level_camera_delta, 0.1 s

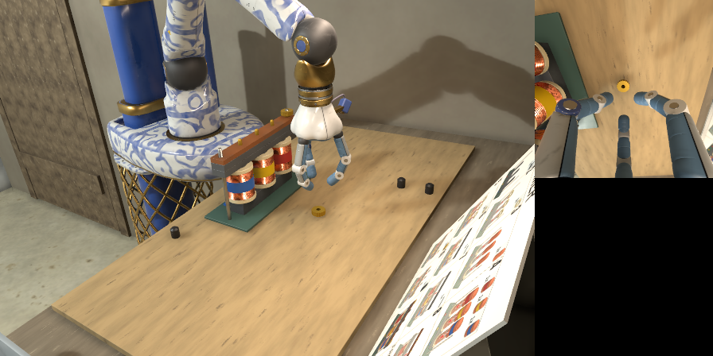R 60 400 761, -1 100 1, 31 1 -95, 35, tips 0 -26 146, 22 12 147, -22 13 146. Base. Camera 498, -4 46 89, 100 9 0

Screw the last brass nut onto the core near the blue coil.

R501529498499486499501t500500500i500500500m500500500 B500500500
